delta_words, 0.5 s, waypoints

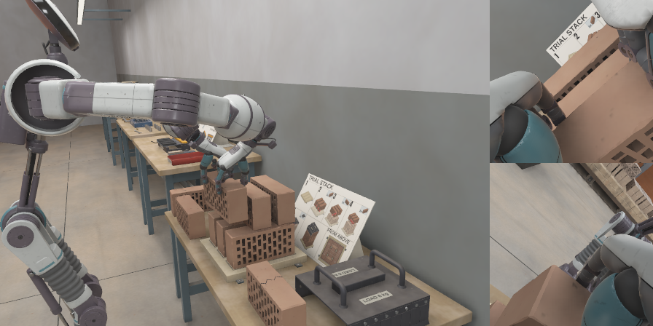R -71 433 1328, -9 98 19, -92 -1 -40, 44, tips 21 14 153, 23 101 155, 8 56 79. L -132 430 1455, -7 98 18, -92 0 -40, 44, tips 23 -13 153, 21 -101 155, 9 -55 79. Base. Camera 752, -1 25 97, 100 5 0

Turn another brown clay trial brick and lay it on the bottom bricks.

R left 2 down 6 cw 1 tipright 1 close 16t504537493i504463493m500500500 L left 4 down 8 near 4 cw 1 close 14t500464494i506538492m500500500 B501499500
